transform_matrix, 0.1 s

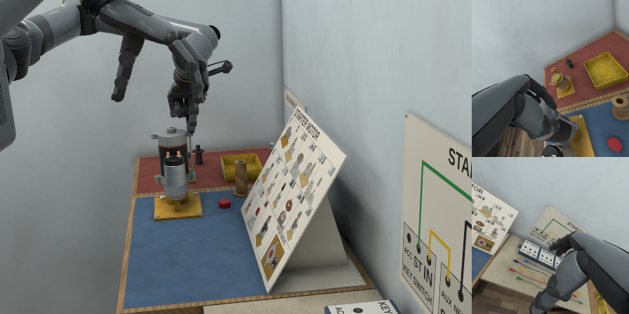R 503 -219 1285, 0 0 -100, 100 0 0, 96, tips 17 -13 122, 29 106 123, 6 107 125, -18 107 121. L 444 430 1062, 2 -1 -100, 47 -88 1, 8, tips 15 -29 124, 25 -62 124, 6 -45 63, -14 -42 56. Base. Camera 676 -1080 1461, -7 95 -31, 100 6 -5
right matrix: 0.000 1.000 -0.001 0.503 1.000 0.000 -0.001 -0.219 -0.001 -0.001 -1.000 1.285; gripper: 0.096; thumb: 0.017 -0.013 0.122; index: 0.029 0.106 0.123; middle: 0.006 0.107 0.125; ring: -0.018 0.107 0.121
left matrix: 0.881 0.472 0.016 0.444 0.472 -0.881 -0.009 0.430 0.010 0.015 -1.000 1.062; gripper: 0.008; thumb: 0.015 -0.029 0.124; index: 0.025 -0.062 0.124; middle: 0.006 -0.045 0.063; ring: -0.014 -0.042 0.056
base: 0.000 0.000 0.000

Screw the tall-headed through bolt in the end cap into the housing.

right matrix: 0.000 1.000 0.000 0.502 1.000 0.000 0.000 -0.219 0.000 0.000 -1.000 1.285
left matrix: 0.868 0.496 0.010 0.442 0.496 -0.868 -0.008 0.428 0.005 0.012 -1.000 1.062; thumb: 0.014 -0.029 0.124; index: 0.025 -0.060 0.124; middle: 0.006 -0.045 0.064; ring: -0.013 -0.042 0.057
